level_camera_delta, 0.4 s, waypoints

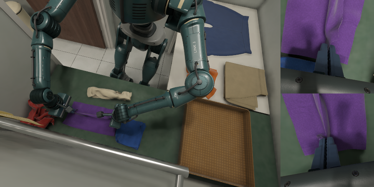R -345 712 163, 13 99 -5, -20 -2 -98, 2. L -115 716 124, -33 94 5, 20 1 98, 2. Base. Camera 1530, 4 93 36, 100 -5 0

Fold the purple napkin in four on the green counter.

R501513503502500500503 L502513504502500500503 B500500500
